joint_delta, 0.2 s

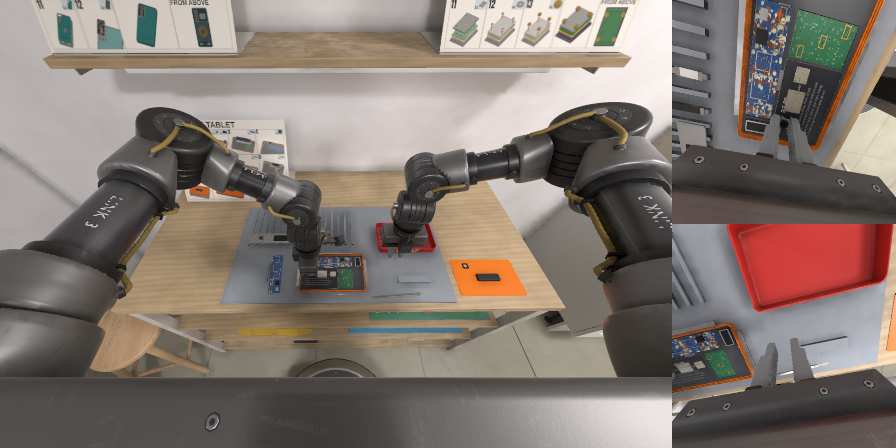R joints 93 23 -116 109 -65 -5 -7, 468 -178 83, 0 0 -100, 1 -100 0, 19. L joints 90 5 -124 102 -57 -7 -85, 442 73 34, 1 0 -100, -100 0 -1, 13. Torso joints 779. Base. Head 0 52. Camera 125 0 668, 61 0 -79, 0 -100 0

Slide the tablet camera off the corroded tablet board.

L493502497515499485511497 B500500500
